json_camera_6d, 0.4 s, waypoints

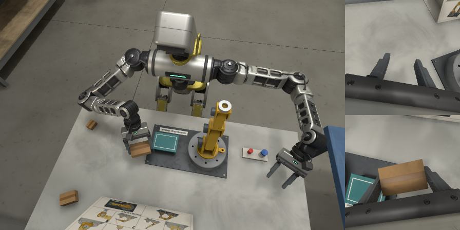R -147 153 904, 14 84 52, -97 23 -11, 88. L 417 259 791, -45 82 36, -76 -56 32, 54. Base. Camera 973, -1 -49 -87
{"right": {"position": [-0.147, 0.153, 0.904], "rotation": [0.215, 0.491, -0.844, -0.967, 0.227, -0.115], "gripper": 0.088}, "left": {"position": [0.417, 0.259, 0.791], "rotation": [-0.466, 0.128, -0.876, -0.762, -0.561, 0.324], "gripper": 0.054}, "base": [0.000, 0.000, 0.000]}

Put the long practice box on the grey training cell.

{"right": {"position": [-0.063, 0.116, 0.916], "rotation": [-0.044, 0.512, -0.858, -0.999, -0.031, 0.033], "gripper": 0.078}, "left": {"position": [0.417, 0.259, 0.791], "rotation": [-0.465, 0.128, -0.876, -0.762, -0.561, 0.323], "gripper": 0.054}, "base": [0.000, 0.000, 0.000]}
